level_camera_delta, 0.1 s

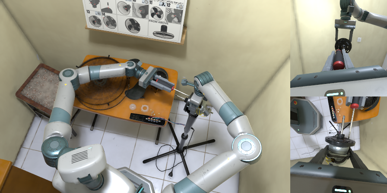R 231 1275 563, 2 100 -1, 51 0 86, 81. L 101 1276 672, 87 -2 -49, -49 -22 -84, 30. Base. Camera 2259, -3 90 44, 100 3 0

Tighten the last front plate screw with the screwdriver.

R500500500500500500490 L500500501439502534490 B500500500
